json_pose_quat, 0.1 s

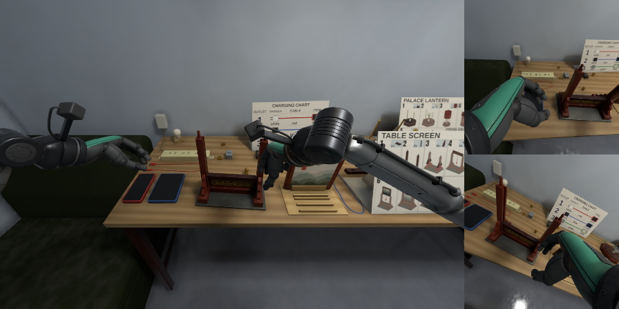R 453 -88 1033, 3 21 -98, 100 -5 2, 43, tips 15 18 124, 23 76 126, 6 75 125, -10 40 66, -21 39 59. L 489 244 1052, 16 -61 -77, -97 -25 0, 20, tips 15 -29 124, 24 -65 126, 6 -64 125, -10 -40 66, -22 -39 59. Base. Head 0 30. Camera 135 0 1336, 81 0 -59, 0 -100 0
{"right": {"position": [0.453, -0.088, 1.033], "rotation": [0.066, -0.721, -0.685, -0.082], "gripper": 0.043, "thumb": [0.015, 0.018, 0.124], "index": [0.023, 0.076, 0.126], "middle": [0.006, 0.075, 0.125], "ring": [-0.010, 0.040, 0.066], "little": [-0.021, 0.039, 0.059]}, "left": {"position": [0.489, 0.244, 1.052], "rotation": [0.204, 0.744, -0.577, 0.267], "gripper": 0.020, "thumb": [0.015, -0.029, 0.124], "index": [0.024, -0.065, 0.126], "middle": [0.006, -0.064, 0.125], "ring": [-0.010, -0.040, 0.066], "little": [-0.022, -0.039, 0.059]}, "base": [0.000, 0.000, 0.000], "head": [-0.001, 0.524]}

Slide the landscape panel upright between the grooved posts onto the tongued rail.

{"right": {"position": [0.461, -0.142, 1.041], "rotation": [0.076, -0.714, -0.690, -0.084], "gripper": 0.042}, "left": {"position": [0.490, 0.244, 1.051], "index": [0.024, -0.064, 0.126], "little": [-0.021, -0.039, 0.059]}}
